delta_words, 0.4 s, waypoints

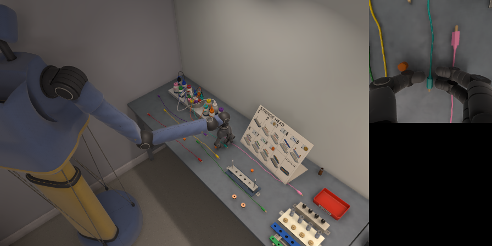R 133 1396 1172, 0 100 0, 84 0 54, 19, tips 0 -22 159, 15 20 160, -15 20 160. Base. Camera 1402, -7 70 71, 99 10 0

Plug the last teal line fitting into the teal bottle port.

R down 4 tipaway 0 close 6t500505500i500496500m500496500 B500500500
